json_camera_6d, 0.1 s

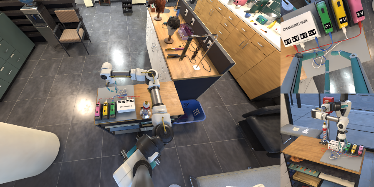R -262 -29 1047, 3 59 80, -74 -53 42, 29, tips 0 -21 199, 18 11 199, -18 10 200. Base. Head -42 60. Camera 1028, 0 -49 -87
{"arm": {"position": [-0.262, -0.029, 1.047], "rotation": [-0.676, 0.603, -0.424, -0.736, -0.532, 0.418], "gripper": 0.029, "thumb": [0.000, -0.021, 0.199], "index": [0.018, 0.011, 0.199], "middle": [-0.018, 0.010, 0.200]}, "base": [0.000, 0.000, 0.000], "head": [-0.734, 1.048]}

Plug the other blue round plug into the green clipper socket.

{"arm": {"position": [-0.259, -0.045, 1.044], "rotation": [-0.676, 0.605, -0.420, -0.736, -0.532, 0.419], "gripper": 0.029, "thumb": [0.000, -0.021, 0.199], "index": [0.019, 0.011, 0.199], "middle": [-0.018, 0.010, 0.199]}, "base": [0.000, 0.000, 0.000], "head": [-0.733, 1.048]}
